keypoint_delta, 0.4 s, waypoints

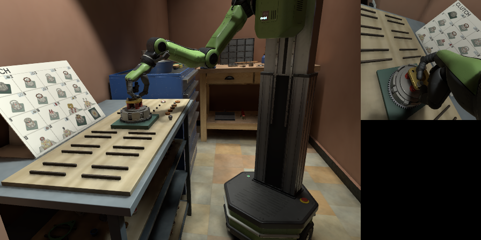R -175 189 883, 0 100 0, -86 0 -51, 1, tips 10 34 106, 27 55 108, 7 45 70, -10 41 62. Base. Camera 1121, -1 31 95, 100 5 0

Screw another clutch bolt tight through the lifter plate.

R500500500496500498504500502t508508498i495491496m500500500r500500499 B500500500
